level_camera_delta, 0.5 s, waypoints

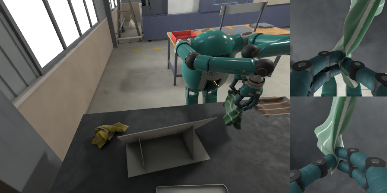R 461 531 547, 4 99 9, 100 -4 -2, 0, tips 0 -12 143, 12 2 145, -12 4 145. L 503 534 678, 3 100 -7, -100 3 2, 0, tips 0 13 144, 12 -1 145, -12 -1 144. Base. Camera 720, -5 61 79, 100 9 0

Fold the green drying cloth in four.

R484494508500533501500t500522488i500481489m500482490 L523494492500534500500t500475486i500520488m500517491
